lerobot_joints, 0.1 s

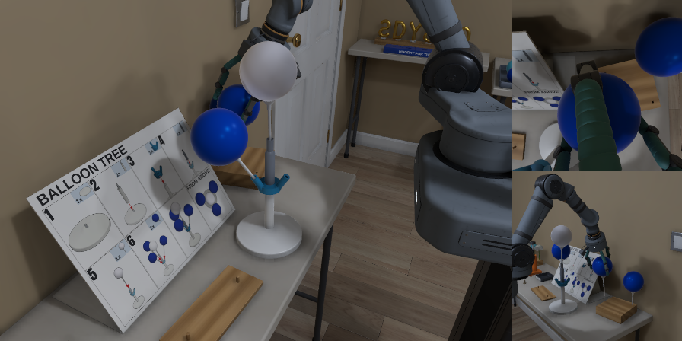R joints 69 -62 24 107 12 29 -62, 587 -168 1025, 43 8 -90, 49 -86 16, 107. Torso joints 796. Base. Camera 247 729 1440, 26 -81 -53, -95 -30 -1
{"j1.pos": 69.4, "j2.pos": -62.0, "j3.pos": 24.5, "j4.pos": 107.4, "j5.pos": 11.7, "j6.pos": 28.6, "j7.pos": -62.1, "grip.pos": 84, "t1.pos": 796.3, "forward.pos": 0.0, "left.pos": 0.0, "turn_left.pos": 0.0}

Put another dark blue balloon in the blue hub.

{"j1.pos": 78.0, "j2.pos": -71.6, "j3.pos": 19.0, "j4.pos": 115.7, "j5.pos": 19.4, "j6.pos": 26.1, "j7.pos": -77.5, "grip.pos": 82, "t1.pos": 796.3, "forward.pos": 0.0, "left.pos": 0.0, "turn_left.pos": 0.0}
